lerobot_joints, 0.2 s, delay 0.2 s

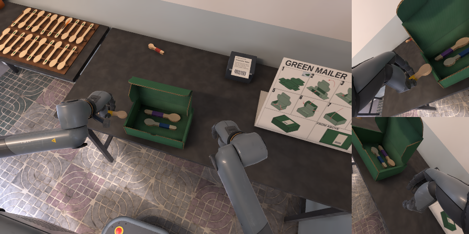R joints 4 54 -17 125 45 -64 12, 538 -239 916, 0 -1 -100, 88 47 0, 30, tips 16 23 124, 26 70 125, 6 70 125, -15 70 121. L joints 19 58 -48 129 11 -75 73, 532 177 910, 7 1 -100, -99 -10 -7, 7, tips 17 -34 124, 24 -57 125, 6 -57 124, -13 -55 121. Torso joints 690. Base. Camera 204 -185 1659, 45 14 -88, 31 -95 0
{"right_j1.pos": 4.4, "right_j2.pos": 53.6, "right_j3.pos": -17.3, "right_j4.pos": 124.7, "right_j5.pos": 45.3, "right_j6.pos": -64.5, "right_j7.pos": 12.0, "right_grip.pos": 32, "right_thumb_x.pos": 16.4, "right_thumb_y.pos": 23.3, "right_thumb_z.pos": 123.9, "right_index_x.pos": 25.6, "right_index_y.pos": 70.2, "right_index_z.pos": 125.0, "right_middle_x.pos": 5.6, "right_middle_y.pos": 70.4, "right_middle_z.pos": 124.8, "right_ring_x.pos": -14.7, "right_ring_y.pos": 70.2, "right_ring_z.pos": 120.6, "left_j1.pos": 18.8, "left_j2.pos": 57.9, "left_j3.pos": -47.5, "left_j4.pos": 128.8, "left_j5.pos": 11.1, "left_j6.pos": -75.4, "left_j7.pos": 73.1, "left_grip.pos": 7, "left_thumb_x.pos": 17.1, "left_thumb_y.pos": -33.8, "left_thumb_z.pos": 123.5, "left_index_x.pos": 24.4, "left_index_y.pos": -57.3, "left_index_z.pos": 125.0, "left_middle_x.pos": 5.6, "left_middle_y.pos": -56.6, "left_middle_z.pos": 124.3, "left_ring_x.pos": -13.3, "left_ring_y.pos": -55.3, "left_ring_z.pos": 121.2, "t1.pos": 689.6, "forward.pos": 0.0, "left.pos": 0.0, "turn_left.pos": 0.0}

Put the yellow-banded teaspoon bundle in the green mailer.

{"right_j1.pos": 4.5, "right_j2.pos": 53.5, "right_j3.pos": -17.3, "right_j4.pos": 124.6, "right_j5.pos": 45.4, "right_j6.pos": -64.5, "right_j7.pos": 12.0, "right_grip.pos": 32, "right_thumb_x.pos": 17.0, "right_thumb_y.pos": 22.7, "right_thumb_z.pos": 123.6, "right_index_x.pos": 25.1, "right_index_y.pos": 70.2, "right_index_z.pos": 125.0, "right_middle_x.pos": 5.6, "right_middle_y.pos": 70.8, "right_middle_z.pos": 125.1, "right_ring_x.pos": -14.9, "right_ring_y.pos": 70.2, "right_ring_z.pos": 120.5, "left_j1.pos": 28.3, "left_j2.pos": 42.7, "left_j3.pos": -56.1, "left_j4.pos": 121.0, "left_j5.pos": 8.3, "left_j6.pos": -82.3, "left_j7.pos": 72.6, "left_grip.pos": 0, "left_thumb_x.pos": 21.1, "left_thumb_y.pos": -65.4, "left_thumb_z.pos": 109.1, "left_index_x.pos": 22.4, "left_index_y.pos": -37.4, "left_index_z.pos": 116.0, "left_middle_x.pos": 5.6, "left_middle_y.pos": -47.9, "left_middle_z.pos": 120.3, "left_ring_x.pos": -13.2, "left_ring_y.pos": -50.7, "left_ring_z.pos": 119.4, "t1.pos": 689.2, "forward.pos": 0.0, "left.pos": 0.0, "turn_left.pos": 0.0}
